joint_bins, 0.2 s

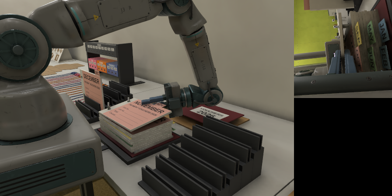R joints -5 70 2 86 31 104 103, 406 156 98, -90 42 -12, 11 -3 -99, 7. Torso joints 559. Base. Camera 73 -509 364, 43 85 -31, 88 -47 -5

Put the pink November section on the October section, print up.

128 128 128 128 128 128 128 38 128 128 128 128
